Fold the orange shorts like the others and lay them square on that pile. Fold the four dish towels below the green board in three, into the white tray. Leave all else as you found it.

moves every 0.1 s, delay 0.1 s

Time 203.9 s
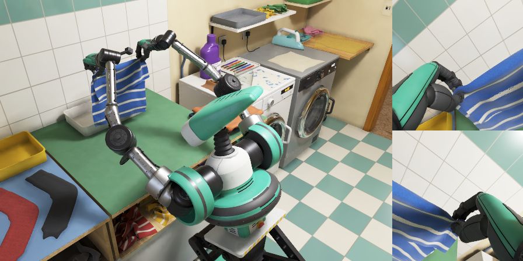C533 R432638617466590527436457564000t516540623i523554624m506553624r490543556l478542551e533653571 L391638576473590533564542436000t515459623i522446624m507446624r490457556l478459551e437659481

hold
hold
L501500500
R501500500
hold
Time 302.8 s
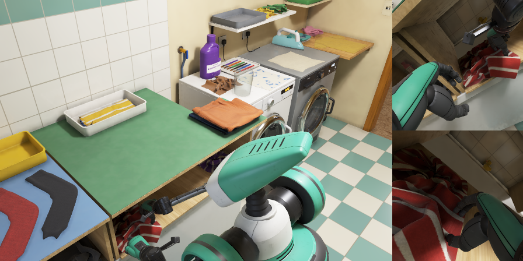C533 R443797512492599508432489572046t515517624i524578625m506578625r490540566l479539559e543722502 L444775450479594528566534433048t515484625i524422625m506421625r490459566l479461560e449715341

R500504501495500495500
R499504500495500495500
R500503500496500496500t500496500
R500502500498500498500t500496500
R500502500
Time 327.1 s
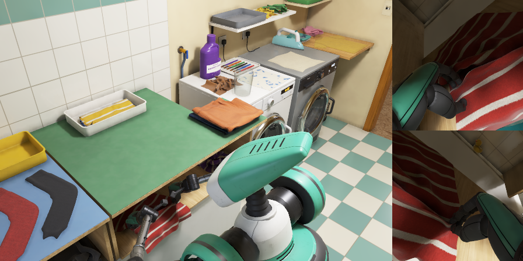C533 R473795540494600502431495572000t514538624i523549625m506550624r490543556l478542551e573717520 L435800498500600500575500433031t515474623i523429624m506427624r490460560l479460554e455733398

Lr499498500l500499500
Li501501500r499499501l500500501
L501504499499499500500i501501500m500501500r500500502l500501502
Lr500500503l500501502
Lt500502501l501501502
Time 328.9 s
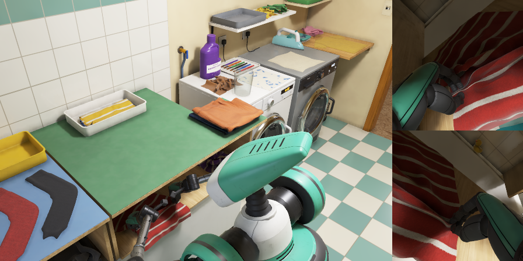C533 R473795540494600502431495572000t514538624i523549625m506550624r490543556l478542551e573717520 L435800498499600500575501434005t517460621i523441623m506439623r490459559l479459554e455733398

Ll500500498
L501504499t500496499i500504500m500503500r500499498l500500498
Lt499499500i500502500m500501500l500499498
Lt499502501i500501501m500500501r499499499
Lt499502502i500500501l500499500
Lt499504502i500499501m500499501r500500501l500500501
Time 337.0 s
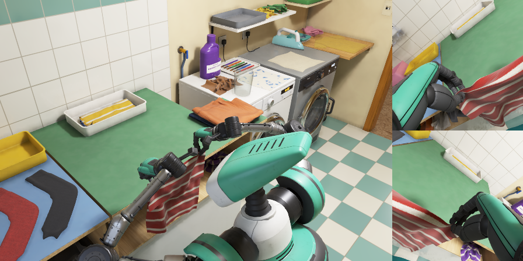C533 R503688505481597512431478569000t514538624i523549625m506550624r490543556l478542551e597681524 L463689465489598518569521431000t517460623i524445625m506445624r489457556l478458551e438685378

R499465502502500502500e493486498 L498464500503500503500e503477500
R498464503502500503500 L497463502503500503500e505474500
R497463503503500503500 L496462503503500503500e505477501
R497465504503500503500 L496463503503500503500
R496465505503500503500 L494464504503500503500
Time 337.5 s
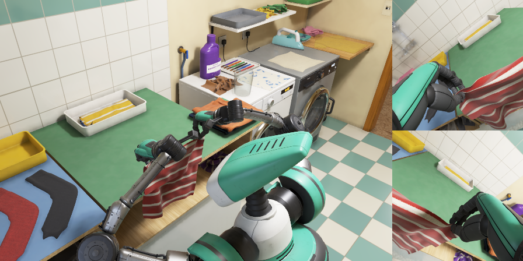C533 R502667507476596517432471568000t514538624i523549625m506550624r490543556l478542551e593673523 L461667466483596524568529432000t517460623i524445625m506445624r489457556l478458551e440673380

R494465507503500503500 L492466507503499503500
R491465509503500504500 L490465509503499503500
R488466512504500504500 L487465511504500503500
R485468515504500504500 L484467514504500504500
R483472518503500503500 L482473516504500504500
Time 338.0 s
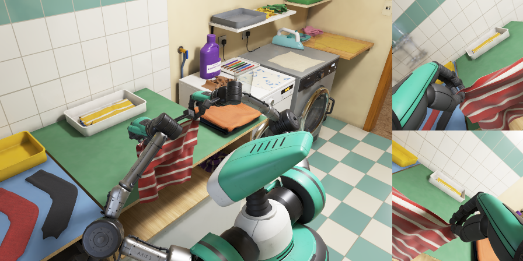C533 R495648514470593522434463565000t514538624i523549625m506550624r490543556l478542551e585666521 L453648473478593529566537434000t517460623i524445625m506445624r489457556l478458551e444665385

R482477519503500503500 L481477518504500503500
R480482521503500503500 L479481520503500503500e506491510
R478485523e488493495 L477484522e506492510
R476487526502501502500 L475486524502500502500e506495513
R474488527503501503500 L473488526502500502500e506497515
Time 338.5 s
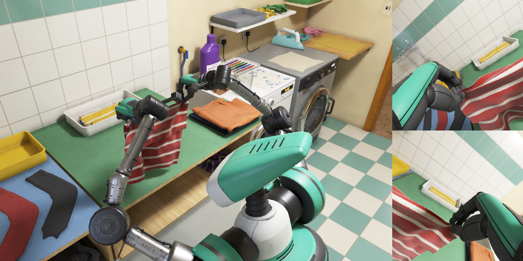C533 R484640525468591525435459564000t514538624i523549625m506550624r490543556l478542551e577662518 L442640483475591532564541435000t517460623i524445625m506445624r489457556l478458551e447661392

R474491527 L473491527502500502500e507496516
R474494528501500502500 L473494527502500502500
R474495528 L473495526
R474497527501500501500 L473496526
R474498527 L473497526
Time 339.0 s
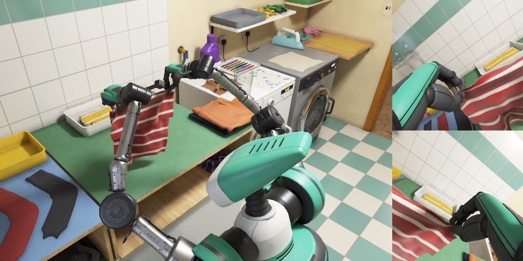C533 R469636540466590527436457564000t514538624i523549625m506550624r490543556l478542551e566660514 L427636498473590534564543436000t517460623i524445625m506445624r489457556l478458551e452659402

R475498527 L473497526
R476498525 L475498524
R479499522 L478498522
R483499518 L482499518
R487499514 L486499513
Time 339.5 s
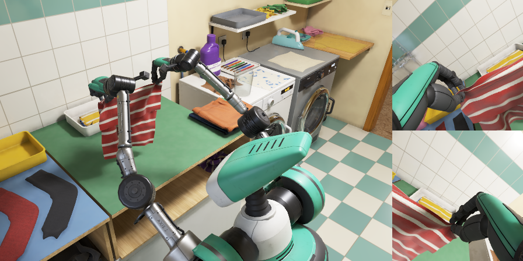C533 R456635553466590527436457563000t514538624i523549625m506550624r490543556l478542551e552656505 L414635511473590534563543436000t517460623i524445625m506445624r489457556l478458551e464655415

R493499507 L492499506
hold
L500499500
L500499500
R501500501
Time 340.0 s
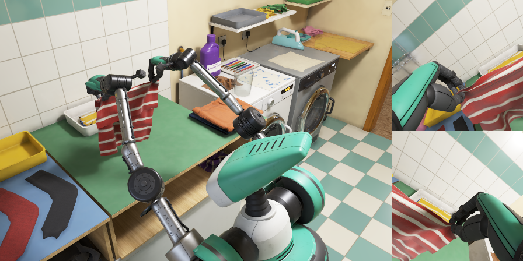C533 R455635554465590527436456563000t514538624i523549625m506550624r490543556l478542551e550656503 L413635512473590535563544436000t517460623i524445625m506445624r489457556l478458551e467654418

hold
hold
hold
hold
hold
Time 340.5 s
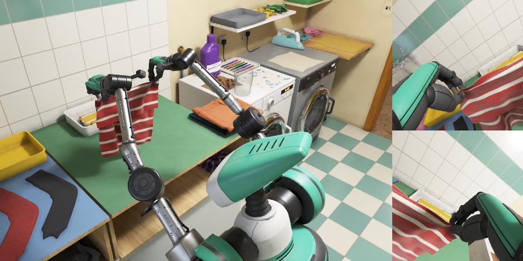C533 R455635554465590527436456563000t514538624i523549625m506550624r490543556l478542551e550656503 L413635512473590535563544436000t517460623i524445625m506445624r489457556l478458551e467654418

hold
hold
hold
hold
hold
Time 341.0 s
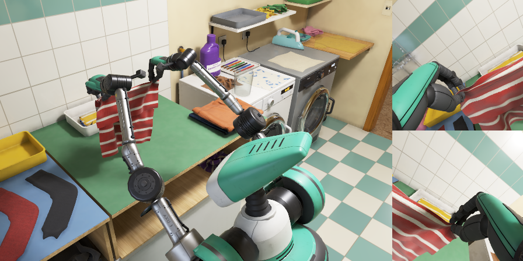C533 R455635554465590527436456563000t514538624i523549625m506550624r490543556l478542551e550656503 L413635513473590535563544436000t517460623i524445625m506445624r489457556l478458551e467654418

hold
hold
hold
hold
hold
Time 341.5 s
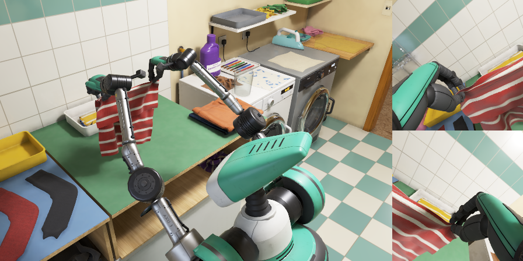C533 R455635554465590527436456563000t514538624i523549625m506550624r490543556l478542551e550656503 L413635512473590535563544436000t517460623i524445625m506445624r489457556l478458551e467654418

hold
hold
hold
hold
hold
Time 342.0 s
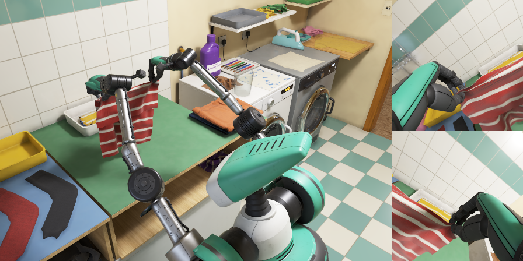C533 R455635554465590527436456563000t514538624i523549625m506550624r490543556l478542551e550656503 L413635512473590535563544436000t517460623i524445625m506445624r489457556l478458551e467654418

hold
hold
hold
hold
hold
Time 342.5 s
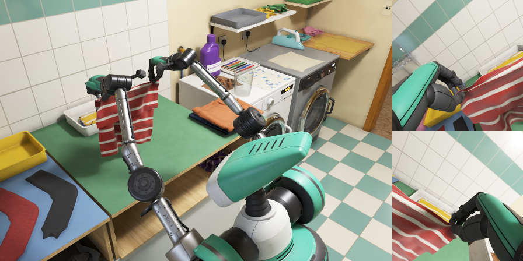C533 R455635554465590527436456563000t514538624i523549625m506550624r490543556l478542551e550656503 L413635512473590535563544436000t517460623i524445625m506445624r489457556l478458551e467654418

hold
hold
hold
hold
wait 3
R501496500501500501500 L500501499501499501500
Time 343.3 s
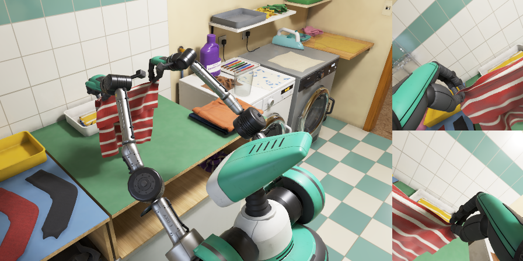C533 R455635554465590527436456563000t514538624i523549625m506550624r490543556l478542551e550656503 L413635512473590535563544436000t517460623i524445625m506445624r489457556l478458551e467654418

R501493500502500501500 L500503499502499501500
R500492499502500502500 L500504499502500502500
R500493499502500502500 L500504499502500502500
R501493500502500502500 L501504500502500502500
R501493500502500502500 L501504500502500502500
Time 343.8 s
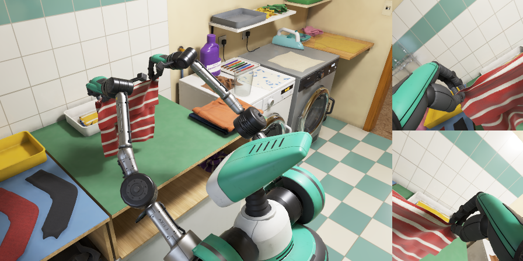C533 R455632554463588531438452562000t514538624i523549625m506550624r490543556l478542551e551655503 L413637513469587538562548439000t517460623i524445625m506445624r489457556l478458551e460658414

R501495499
hold
hold
hold
hold
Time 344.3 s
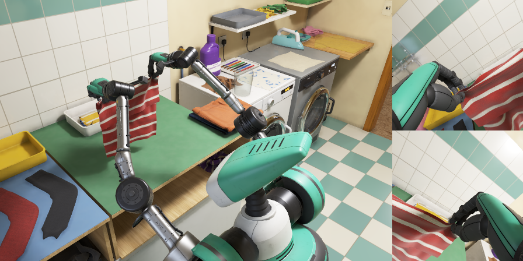C533 R455631554462587531438451561000t514538624i523549625m506550624r490543556l478542551e551655503 L413638513468587539562550439000t517460623i524445625m506445624r489457556l478458551e459659413

hold
hold
hold
hold
hold
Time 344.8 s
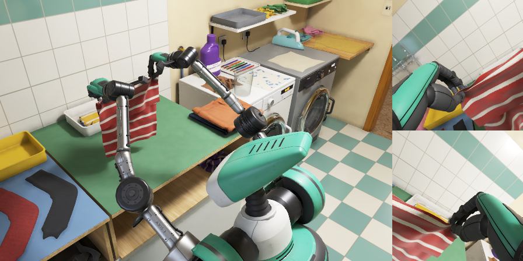C533 R455631554462587531438451561000t514538624i523549625m506550624r490543556l478542551e551655503 L413638513468587539562550439000t517460623i524445625m506445624r489457556l478458551e459659413

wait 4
B502499500
B504498500
B507497500
R500500502 B511496500
B514495499
B516494499
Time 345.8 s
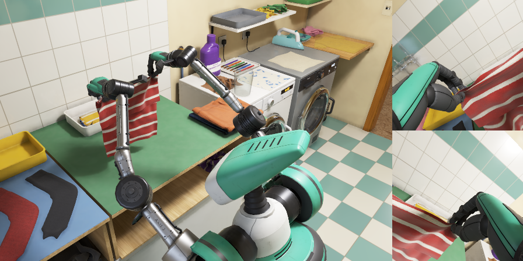C533 R453630558462587531439451561000t514538624i523549625m506550624r490543556l478542551e549655508 L412638516468587539562550439000t517460623i524445625m506445624r489457556l478458551e457659418

B519493500
B522491500
B524490499
B526490499
B528489499
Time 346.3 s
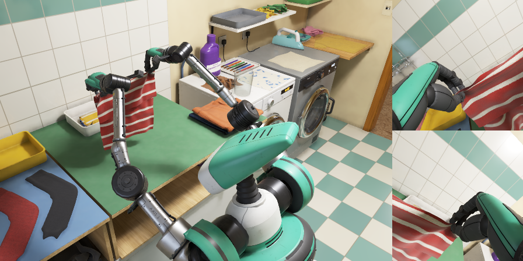C533 R448630571462587531439451562000t514538624i523549625m506550624r490543556l478542551e543655520 L406638530469587539562550439000t517460623i524445625m506445624r489457556l478458551e451659430

B529488499
B531488500
B532487499
B533487499
B534487499
